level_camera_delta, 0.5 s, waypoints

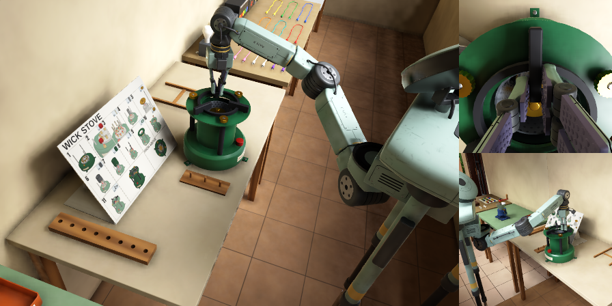R 27 708 1114, 0 100 0, 98 0 20, 12. Base. Camera 959, 7 67 74, 99 -10 0

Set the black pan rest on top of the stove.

R500505499500501500510 B500500500
